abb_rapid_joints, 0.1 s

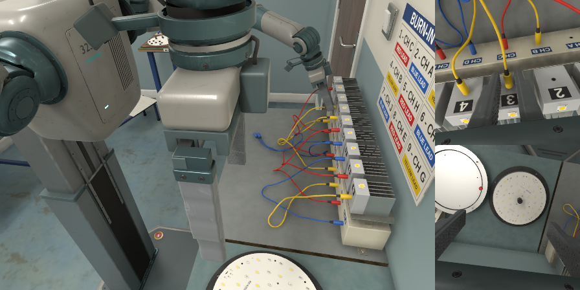R joints -22 132 31 121 -55 73 -135, 463 -330 474, 0 0 -100, 0 100 0, 128. L joints 70 60 -85 99 61 -60 44, 683 411 158, 42 -1 -91, 3 100 0, 22. Torso joints 831. Base. Camera 521 -537 720, -22 75 -62, 97 21 -9
T_ROB_R: MoveAbsJ [-22.1,132.3,31.2,121.0,-54.7,72.9,-134.7], vmax, fine, tool0;
T_ROB_R: g_MoveTo 128.0;
T_ROB_L: MoveAbsJ [69.7,60.4,-85.0,98.8,60.8,-60.1,43.8], vmax, fine, tool0;
T_ROB_L: g_MoveTo 22.1;
Set_torso [831.2];
Set_base [0.0,0.0,0.0];

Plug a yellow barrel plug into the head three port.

T_ROB_R: MoveAbsJ [-22.2,132.4,31.2,121.0,-54.8,72.8,-134.7], vmax, fine, tool0;
T_ROB_L: MoveAbsJ [70.2,60.5,-85.6,98.9,61.0,-59.9,43.8], vmax, fine, tool0;
Set_base [-0.2,0.0,0.0];
